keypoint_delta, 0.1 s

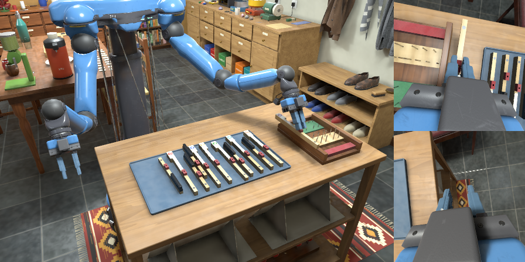R -432 647 797, 27 79 -55, -90 0 -45, 34. L 408 651 1077, 25 79 -56, -92 0 -40, 12. Base. Camera 775, -1 52 85, 100 2 0

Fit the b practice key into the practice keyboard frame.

R500500500 L535505516513498503491498494 B500500500
